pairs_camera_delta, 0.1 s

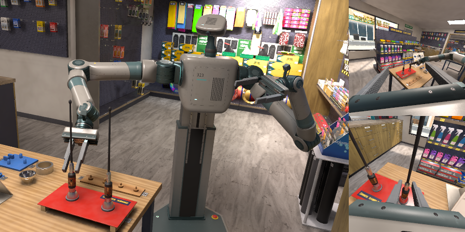R -373 191 1076, -7 79 -60, -100 -9 -1, 34. L 301 -100 1226, -89 18 -42, -44 -58 69, 128. Base. Camera 695, 8 -95 -30

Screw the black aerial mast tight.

R: position x=+2 y=-18 z=+27 grip=+13 | L: position x=+0 y=+0 z=+0 rotation rx=+0.0 ry=+0.0 rz=+0.1 | base forward=+0 left=+0 turn_left=+0.0
